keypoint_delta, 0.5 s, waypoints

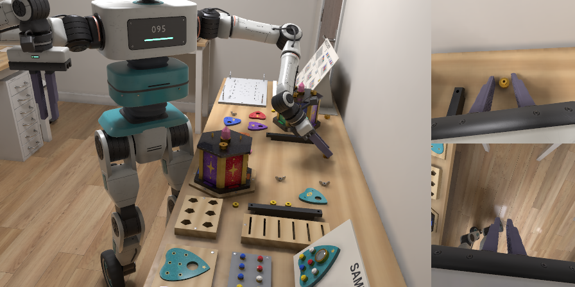R -406 396 900, 0 100 0, -100 0 -4, 16. L 429 656 1240, 71 71 0, 0 0 -100, 39. Base. Camera 683, 2 46 89, 100 -4 0

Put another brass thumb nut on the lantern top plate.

R500500500 L500509499499500501499500501
